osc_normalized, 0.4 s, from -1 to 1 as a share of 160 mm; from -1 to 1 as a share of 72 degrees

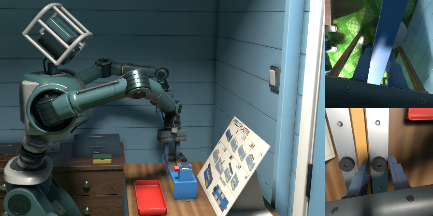R 499 -64 899, 0 0 -100, -98 -19 0, 33. L 519 406 972, 0 -1 -100, 100 -1 0, 25. Base. Camera 230 -1763 1477, 13 97 -21, 99 -13 2

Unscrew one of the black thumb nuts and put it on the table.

[-0.002, 0.001, 0.003, -0.002, 0.001, 0.223, 1.00, 0.000, 0.000, 0.000, 0.000, 0.000, 0.000, 1.00, 0.000, 0.000, 0.000]
